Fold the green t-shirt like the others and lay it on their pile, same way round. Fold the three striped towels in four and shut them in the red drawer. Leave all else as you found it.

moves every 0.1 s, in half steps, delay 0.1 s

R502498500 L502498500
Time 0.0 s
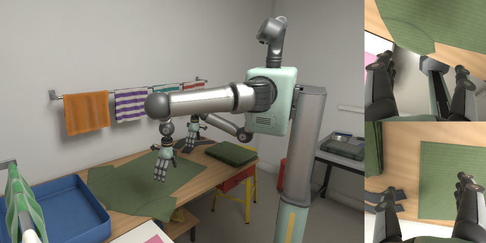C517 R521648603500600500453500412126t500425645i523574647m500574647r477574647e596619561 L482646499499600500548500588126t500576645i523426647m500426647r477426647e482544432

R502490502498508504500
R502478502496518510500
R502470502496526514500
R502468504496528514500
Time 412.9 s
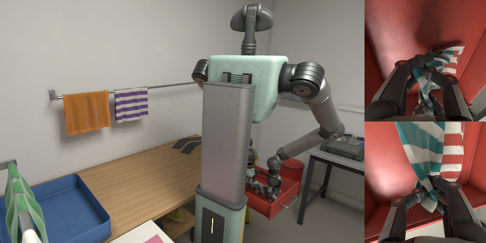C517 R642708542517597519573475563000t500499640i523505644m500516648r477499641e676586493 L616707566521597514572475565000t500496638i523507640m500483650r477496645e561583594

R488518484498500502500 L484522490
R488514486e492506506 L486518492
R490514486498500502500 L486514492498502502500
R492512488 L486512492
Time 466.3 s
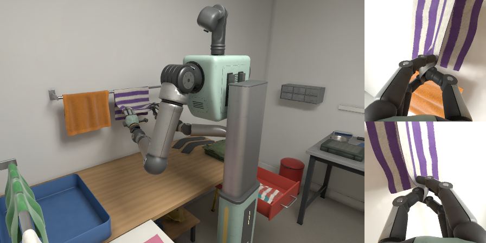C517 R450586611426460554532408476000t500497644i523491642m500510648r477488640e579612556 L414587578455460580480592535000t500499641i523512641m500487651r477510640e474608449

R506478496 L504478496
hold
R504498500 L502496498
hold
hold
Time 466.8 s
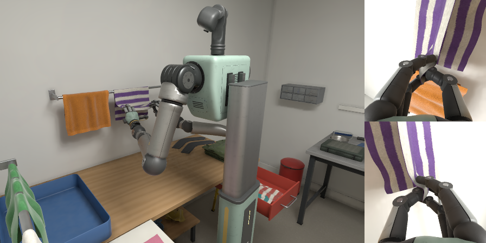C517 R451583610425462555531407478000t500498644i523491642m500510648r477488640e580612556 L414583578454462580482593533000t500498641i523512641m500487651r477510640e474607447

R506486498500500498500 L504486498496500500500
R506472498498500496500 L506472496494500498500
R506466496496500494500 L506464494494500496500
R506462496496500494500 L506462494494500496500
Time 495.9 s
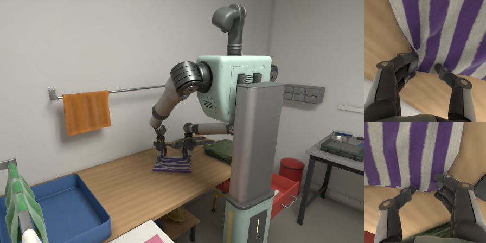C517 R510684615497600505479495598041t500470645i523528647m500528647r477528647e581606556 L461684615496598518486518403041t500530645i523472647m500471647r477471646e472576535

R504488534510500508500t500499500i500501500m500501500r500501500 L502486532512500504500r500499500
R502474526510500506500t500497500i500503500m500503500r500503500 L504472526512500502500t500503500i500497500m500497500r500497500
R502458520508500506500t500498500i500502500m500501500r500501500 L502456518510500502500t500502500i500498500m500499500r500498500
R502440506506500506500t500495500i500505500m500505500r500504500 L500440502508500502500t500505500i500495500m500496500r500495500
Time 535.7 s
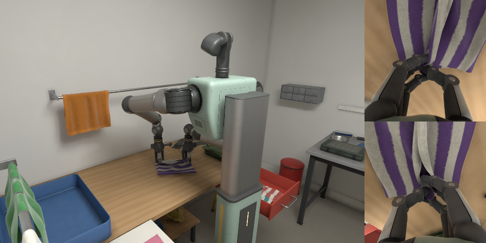C517 R509682600494600502477497597000t500500640i523500643m500515648r477494641e589637552 L461681596503600504513503401000t500502641i523502642m500487648r477506640e432568538

R504476490 L500474486504500502500
R504470484504498504500 L502466480506500502500
R504466478506498504500 L502464474506500502500
R506464474506500504500 L502462470506500502500e476472472
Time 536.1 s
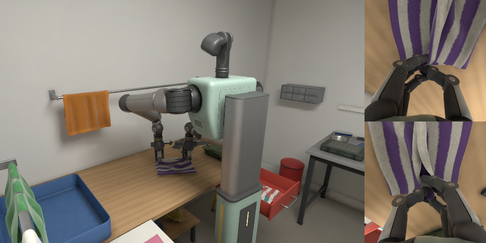C517 R509677597492600504476494597000t500500640i523500643m500515648r477494641e591637552 L461676593502600507513507401000t500502641i523502642m500487648r477506640e429565535

R506466472506500504500 L504462468508500502500
R506468468506500506500 L506466462508500502500
R508470464506500506500 L505468458508500502500
R507474460506500506500 L505470456508500502500
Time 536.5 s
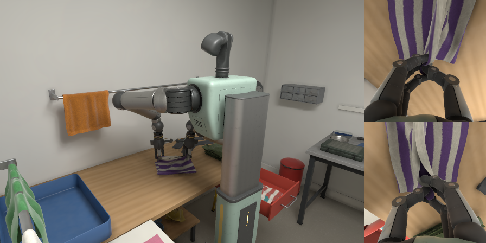C517 R510670591488599509477489597000t500500640i523500643m500515648r477494641e596637554 L462669586501599512513512402000t500502641i523502642m500487648r477506640e423560528

R509476458506500506500 L507472456508500502500
R510480462504500506500 L507478458508500502500
R510484464504500504500 L507482460506500502500
R508486466504500504500 L506486462506500500500
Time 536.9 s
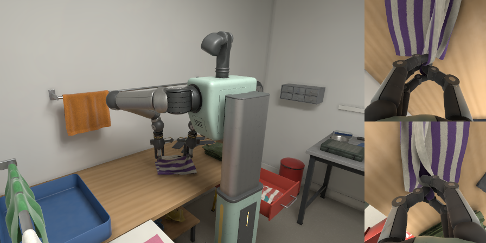C517 R511666583484598513478484596000t500500640i523500643m500515648r477494641e603637556 L463664577500598518513518403000t500502641i523502642m500487648r477506640e418558519

R506490474 L506492470504500500500
R504500490 L504502486
R502508506 L500508504498500500500
R500514516498500498500 L498514516496500500500e508502522
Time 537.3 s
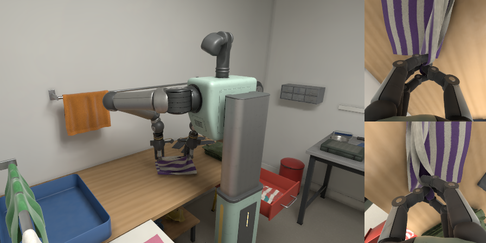C517 R511665579483598514478482596000t500500640i523500643m500515648r477494641e606636559 L464664573500598520513520403000t500502641i523502642m500487648r477506640e416558514

R498516518496500496500 L498516520496500500500e510502526
R498518520496498496500 L498518520496500498500
R498520520496498496500 L496520520494500498500
R500524522496500496500 L496522522494500500500
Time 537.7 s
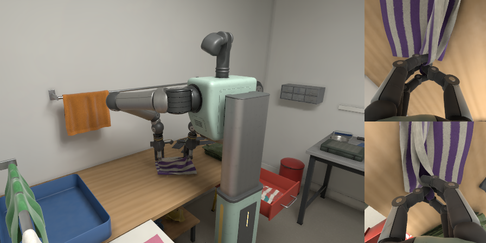C517 R510669584486598511477486596000t500500640i523500643m500515648r477494641e603637556 L463668577501599517513516402000t500502641i523502642m500487648r477506640e418559518

R500524524494500496500 L496526524494500500500
R498526524494500494500 L496528524492500498500
R498526522494500494500 L496526524492500498500
R498526522496500494500 L496526524492500498500
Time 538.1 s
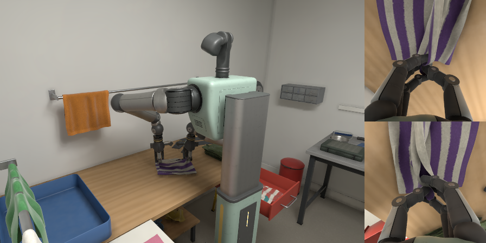C517 R510675589490599507476491597000t500500640i523500643m500515648r477494641e598637552 L462674583501599511513511401000t500502641i523502642m500487648r477506640e422563525

R498528520496500494500 L496528520492500498500
R498528518496500496500 L496528518494500498500
R500526516496500496500 L498526516494500500500
R500524514496500496500 L498524512494500500500
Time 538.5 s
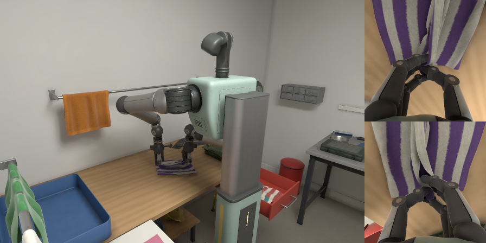C517 R509681593493600503476496597000t500500640i523500643m500515648r477494641e593637551 L461680588503600505514505401000t500502641i523502642m500487648r477506640e426567531

R500522512496500496500 L498522510496500500500e518510522
R500520508496500496500 L498522508496500500500
R502516508 L498516506
R502508504 L498508502498500500500
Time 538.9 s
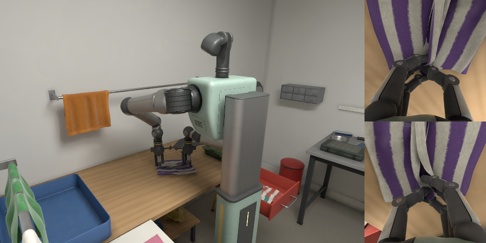C517 R509686596496600499477500597000t500500640i523500643m500515648r477494641e589637551 L461686590503600501514501401000t500502641i523502642m500487648r477506640e431570536

hold
hold
hold
R502504500 L490500496
R502506502t500516490 L482500496t500482489i500505498
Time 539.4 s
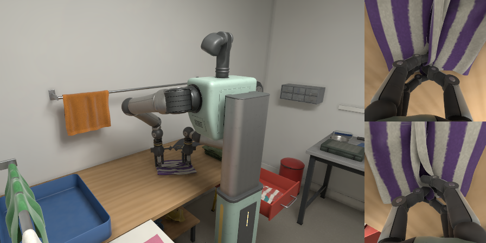C517 R509687596496600499477500597000t500500640i523500643m500515648r477494641e589637551 L461686590503600501514500401000t500502641i523502642m500487648r477506640e432571537

R502506502t500510494i500498499m500482493r500504501 L484498498t500488493i500501499m500517493r500496502
R502504504t500498501i500504502m500489497r500510504 L488498502t500499500i500495502m500510497r500490505
R504504508t500486505i500511504m500497499r500517506 L492498506502500500500t500512503i500487503m500501498r500482506
R502504510t500488505i500508503m500495499r500513505 L494498506t500510504i500491503m500504499r500487505
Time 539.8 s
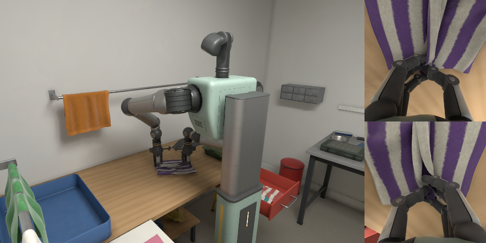C517 R508687597496600500477499597000t500500640i523503644m500514648r477497642e588637551 L459687591503600501514500401000t500502641i523499644m500486648r477503642e431571536

R500504508t500485504i500510502m500500499r500512503 L496498506t500514504i500489502m500501498r500489503
R500502506502500500500t500490503i500505501m500499500r500504501 L500498506i500495501m500501500r500496501
R500502506t500488502i500507500m500505500r500507501 L502496506t500507501i500495500m500496500r500494500
R500502506t500491502i500503500r500505501 L502498506t500501500i500499500m500498500r500498500
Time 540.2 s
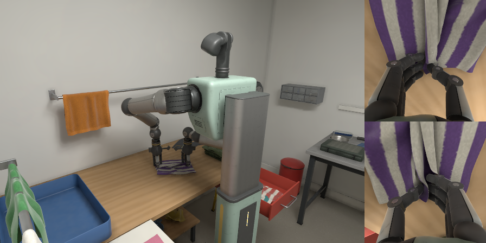C517 R508688599496600500476499597005t500487644i523512647m500510646r477510646e588637552 L458687592504600501514501401008t500514645i523487647m500489646r477489647e431571536

R500502506t500488501i500505500m500508500r500508501 L502498506502500502500t500503500i500497500m500495500r500495500
R500502504t500491501i500501500m500504501 L502498506t500501500i500499500m500498500r500498500
R502502504t500489501i500504500m500505501r500509501 L500498506t500504500i500495500m500495500r500495500
R500502504502500500500i500502500 L500498504t500501500i500499500m500499500r500499500
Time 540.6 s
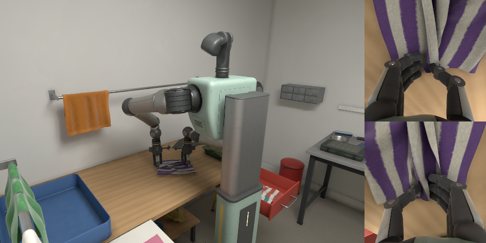C517 R508688600496600500477499597018t500480645i523516647m500516646r477516646e587637553 L458686594503600502514502401015t500517645i523485647m500485646r477485646e432571537

R500502504t500489500i500506500m500507500r500511500 L502498504t500504500i500496500m500496500r500496500
R500502502t500492500i500503500m500506500r500508500 L502498504t500501500i500499500m500499500r500499500
R500502504t500490500i500506500m500509500r500510500 L500498504t500504500i500496500m500496500r500496500
R500502504t500491500m500508500r500508500 L500498504502500500500t500501500i500499500m500499500r500499500
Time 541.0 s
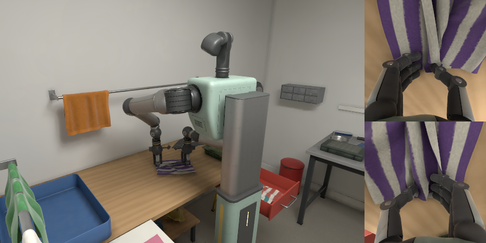C517 R508688601497600501477499597030t500473645i523520647m500520646r477524646e586637553 L458686595503600502514502401020t500520645i523482647m500482647r477482646e433571538

R500502504t500489500i500507500m500511500r500510500 L500498504t500504500i500496500m500496500r500496500
R500502504502500502500m500510500r500509500 L500500504t500501500i500499500m500499500r500499500
R498502504t500489500i500508500m500512500r500511500 L500500506t500504500i500496500m500496500r500496500
R500502504502500500500t500491500i500507500m500510500r500509500 L500498504t500501500i500499500m500499500r500499500
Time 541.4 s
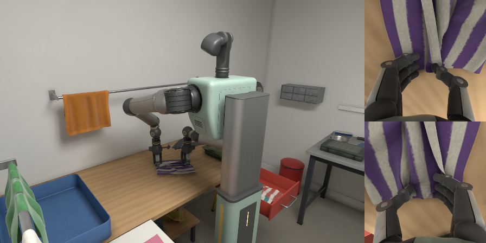C517 R507688603496600501477498597047t500465644i523526647m500530646r477532646e586637554 L457686596503600503514503401026t500522645i523479647m500479647r477479647e433571538

R500502504t500489500i500508500m500511500r500510499 L500498504t500505499i500496500m500496500r500496500
R498500504t500490500i500507500m500509500r500508499 L502498506502500500500t500501500i500499500m500499500r500499500
R498500502t500490500i500506500m500508500r500502500 L502498504t500504500i500496500m500496500r500496500
R500500502t500491500i500508500m500508500 L500498504t500501500i500499500m500499500r500499500
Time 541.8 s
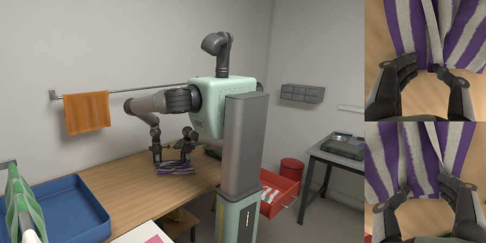C517 R507688604496600502477498597066t500457644i523534647m500541646r477543646e585637554 L457686598503600503514503401032t500526645i523476647m500476647r477476647e434571539

R500500504i500508500m500505500r500497501 L500498504t500504500i500496500m500496500r500496500
R500500504502500502500t500503500i500499500m500499500r500499501 L502498504t500507500i500493500m500493500r500493500
R500500502t500512500i500493499m500493500r500496500 Lt500510500i500490500m500490500r500490500
Rt500522499i500487499m500488500r500492500 Lt500512500i500488500m500488500r500488500
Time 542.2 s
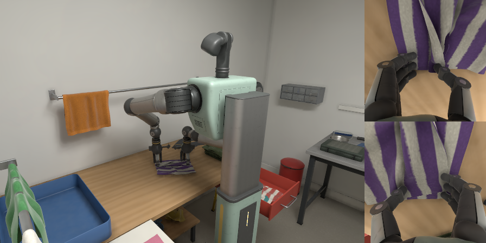C517 R507688605496600502477497597078t500451644i523540647m500547646r477542646e585637555 L457686599503600504514503401038t500529645i523473647m500473647r477473647e434571539

Rt500528496i500485498m500485499r500488499 Lt500511500i500490500m500490500r500490500
Rt500520497
Rt500511498i500492499m500491499r500492499
Rt500503500i500494500m500493500r500494500
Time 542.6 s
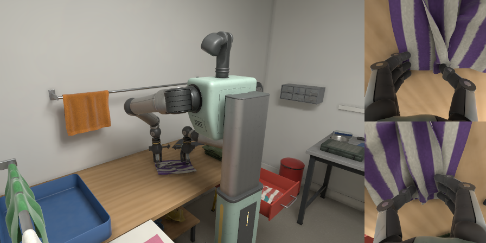C517 R507688605496600502477497597041t500474642i523525645m500533645r477532646e585637555 L457686599503600504514503401062t500540645i523461647m500461647r477461647e434571539

Rt500499502i500496501 L500498500
Rt500497502m500497501r500498501 L500498502
hold
Rt500498501i500499501
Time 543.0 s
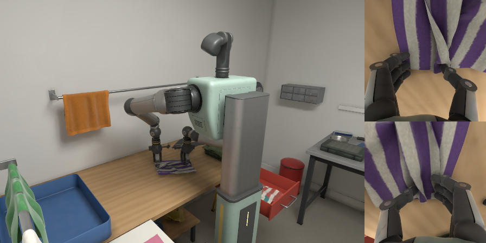C517 R507688605496600503477496597033t500476643i523520645m500527646r477527646e586637555 L457686599503600504514503401064t500542645i523460647m500460647r477460647e434571539

hold
Rt500498501
hold
R502498500i500501500 L502496498
R502494498t500497500i500504500m500500501 L502494496
R500490498t500496500i500508500m500502500r500502500 L502488492
R500484500t500494500i500510500m500504500r500504500 L502482488
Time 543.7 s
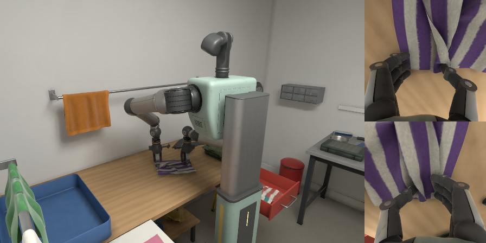C517 R507687605496600502477497597035t500474644i523520646m500527646r477527646e586637555 L457686599503600504514503401064t500542645i523460647m500460647r477460647e434571539

R500478500t500497501i500507500m500502500r500502500 L504478488t500502500i500498500m500498500r500498500
R502476498t500495500i500507500m500504500r500504500 L502478490e492484494
R502472498i500504500 L504474490t500503500i500497500m500497500r500497500e492480496
R502466500t500494500i500506500m500506500r500506500 L504468488t500503500i500497500m500497500r500497500e490478494
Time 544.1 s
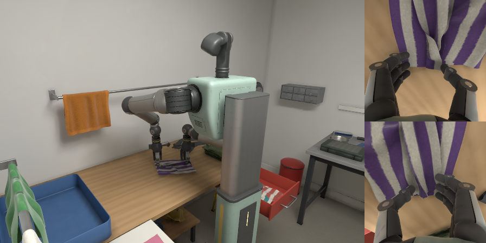C517 R507683605496600502477497597043t500469645i523529646m500530646r477529646e585637555 L457682597503600504514504401066t500543645i523459647m500459647r477459647e431568537

R502462500t500497500i500502500m500503500r500503500 L502464488t500503500i500497500m500497500r500497500
R500458500t500495500i500505500m500505500r500505500 L504462488t500504500i500496500m500496500r500496500
R500458498t500497500i500503500m500502500r500503500 L504460486r500497500
R502460498t500494500i500506500m500505500r500506500 L504462486t500505500i500495500m500495500r500495500
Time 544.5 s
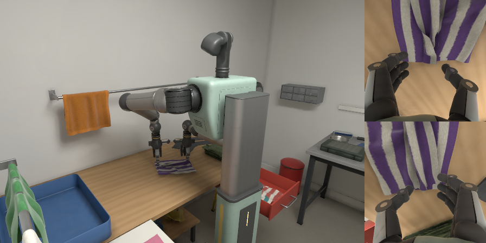C517 R507676605495600503477496597052t500465644i523534646m500534646r477534646e585636557 L458675595503600504514504401072t500546645i523456647m500456647r477456647e429563535

R502464498t500497500i500502500m500502500r500502500 L504466488t500503500i500497500m500497500r500497500
R502470500t500495500i500505500m500505500r500505500 L504470490t500504500i500496500m500496500r500496500
R500480500t500494500i500505500m500506500r500505500 L502480494t500503500
hold
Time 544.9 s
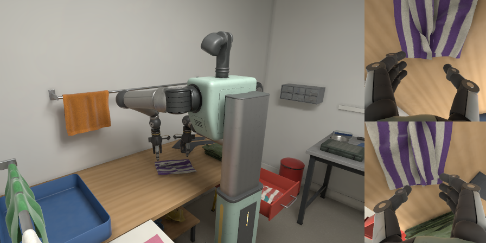C517 R507668605495600503477496597060t500460644i523538646m500538646r477538646e584636558 L458667592503600504514504401080t500550645i523451647m500451647r477451647e426559532

L502498498
R502498498
hold
R504500494t500501500i500499500m500499500r500499500 L504500494t500498500
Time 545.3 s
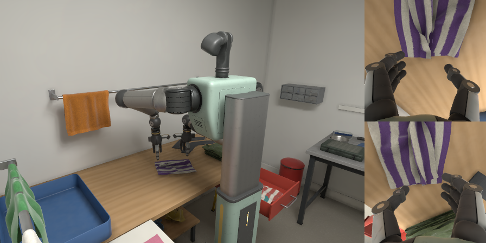C517 R507667605496600503477496597069t500456644i523542646m500543646r477542646e583636559 L458666592503600504514503401084t500551645i523450647m500450647r477450647e426559532

R506506482 L508506486t500499500i500501500m500501500r500501500
R510510472t500502500 L512510478502500500500t500497500i500503500m500503500r500503500
R512514464502500500500t500505500i500498500m500498500r500497500 L512512470i500501500m500501500r500501500e494506490
R513516458t500502500r500499500 L514514466t500490500i500504500m500505500r500505500e494502490
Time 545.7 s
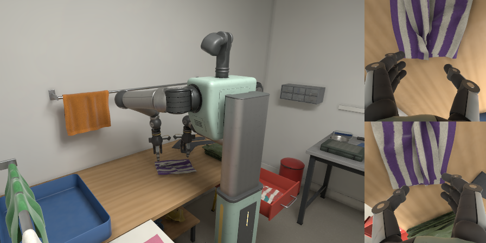C517 R507668602495600503477496597068t500456644i523542646m500542646r477542646e585636557 L459668589503600504514504401082t500550645i523450647m500451647r477451647e425560530

R513518456502500500500t500502500r500499500 L518516466502500502500t500499500i500502500m500502500r500502500e492512484
R513520452t500510499i500495500m500494500r500495500 L518520462t500498500i500504500m500505500r500505500e492516482
R513520450t500501500i500499500m500499500r500499500 L517520460502500500500i500504500m500505500r500505500e492514482
R515520450502500502500t500503500i500496500m500496500r500496500 L517520460t500496500i500507500m500508500r500508500
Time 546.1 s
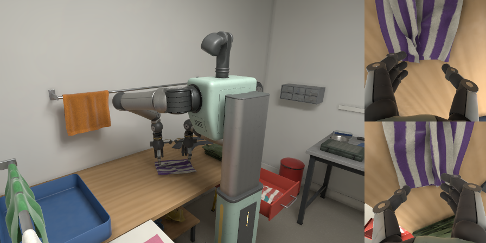C517 R510672592496600504477495597063t500460644i523540646m500540646r477540646e592637555 L462672582503600505514505401075t500546645i523453647m500454647r477454647e423562527

R515520450t500502500i500498500m500498500r500498500 L517518460502500500500t500492500i500505500m500505500r500505500
R513516454t500510499i500495500m500495500r500495500 L518516464t500491500i500506500m500505500r500505500
R511516458500500500500t500502500i500498500m500498500r500498500 L518516466t500496500i500505500m500505500r500505500
R512514464t500502501i500496500m500496500r500496500 L514514472t500496500i500505500m500505500r500505500
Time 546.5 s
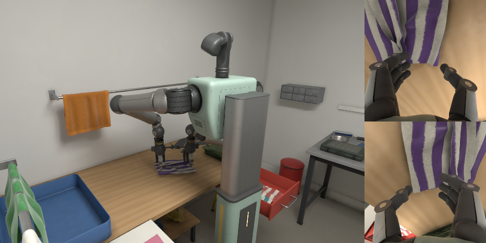C517 R512677581495600505477494597054t500464644i523536647m500536646r477536646e600637553 L465676573503600507513506401063t500541645i523459647m500461647r477461647e421565523

R510512470502500500500t500504500i500497500m500497500r500497500 L512512476502500500500t500495500i500505500m500505500r500505500
R508508478t500500501i500499500m500499500r500499500 L508508482i500505500m500504500r500504500
Rt500501500i500499500m500499500r500499500 Lt500494498i500503499m500503499r500503499
Rt500498500i500499500m500499500r500499500 Lt500487497i500507499m500508499r500508499
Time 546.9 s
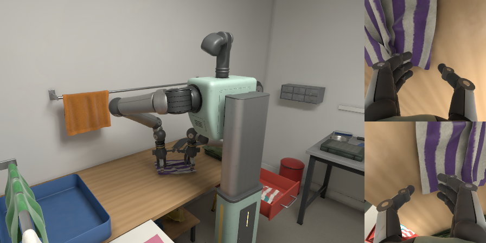C517 R514680575495600506477493597047t500468645i523533647m500533647r477533646e604637554 L467679568503600508514507401053t500536645i523465647m500466647r477466647e420567520

Lt500498500i500501500m500501500r500501500
Lt500502500
Lt500505501i500499500
R502500498
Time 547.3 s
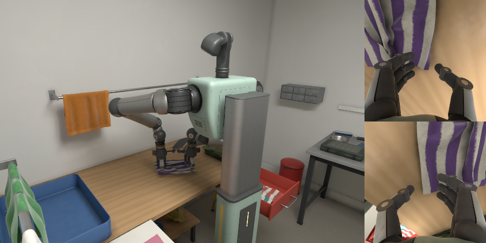C517 R514680574495600506477493597048t500467645i523532647m500533647r477533646e604637554 L467679568503600508514507401044t500531644i523468647m500469646r477469646e420567520

R502506498 L502506500
R502512500 L502512500
R502518500 L502518498
R502522500 L502522498
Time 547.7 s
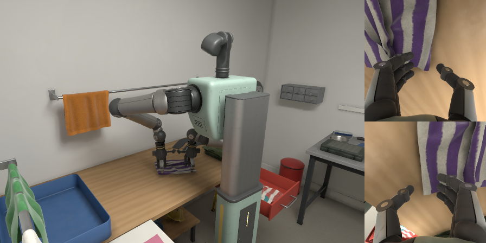C517 R514681574495600506477493597049t500466645i523532647m500533647r477532646e604637553 L468681568503600508514507401048t500533645i523468646m500468647r477468647e420568520

R502522498 L502522498e506508508
R500522498 L502522498
R502520498 L502518500
R502514500 L502514500
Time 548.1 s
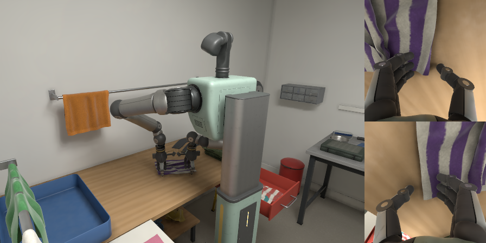C517 R514686574495600506477493597049t500466645i523532647m500533647r477532646e605637552 L468686568503600507514507401048t500534645i523468646m500468647r477468647e421571521

R502506500 L502506500
hold
Rt500500501
R502504500
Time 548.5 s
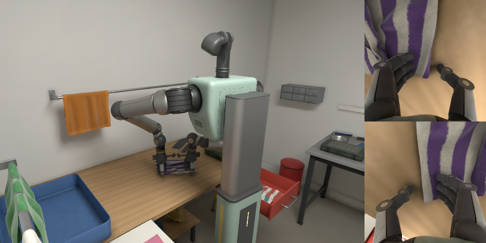C517 R514688574495600506477493597048t500466644i523532647m500533647r477532646e605637552 L468688568503600507513507401047t500533644i523468646m500468647r477468647e422572521

Rt500501501i500498500m500498500r500498500 Lt500499500i500501500m500502500r500502500
Rt500502500i500499500m500499500r500499500 L500502500t500498500m500501500r500501500
R502506502t500507499i500496500m500496500r500496500 L500502502t500493499i500504499m500504499r500504499
R502506504t500516496i500492498m500492498r500492498 Lt500485497i500508499m500508499r500508499
R500506506t500518495i500491498m500491498r500491498 L500502504t500482495i500509498m500509498r500509498
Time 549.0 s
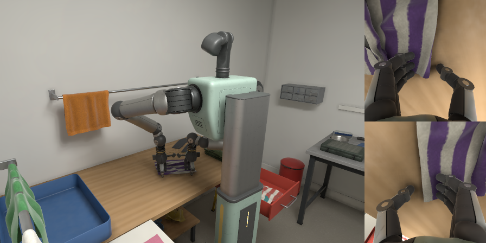C517 R514688574495600505476494597045t500468644i523530647m500530647r477530646e604637551 L468688568503600507513507401043t500531644i523470646m500470646r477470646e422572522

R500504506t500524492i500487497m500487497r500487497 Lt500477493i500512498m500512498r500513498
Rt500517495i500489498m500489498r500489498 L502500502i500511498m500511498r500512498
R502500502t500506500i500494500m500494500r500494500 Lt500489498
Rt500498503r500497501 L502498500t500497501i500505500m500505500
